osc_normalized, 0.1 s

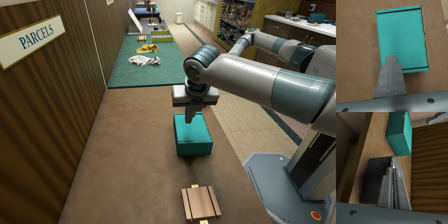R 542 -193 868, 55 78 -32, 44 6 90, 0. L 691 188 946, 5 -37 -93, -99 -12 0, 0. Base. Camera 744 672 1338, 3 -80 -60, -100 -4 0

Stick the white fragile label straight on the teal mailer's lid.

[0.000, 0.000, 0.000, 0.000, 0.000, 0.000, 1.00, 0.000, 0.000, 0.000, 0.000, 0.000, 0.000, 1.00, 0.000, 0.000, 0.000]
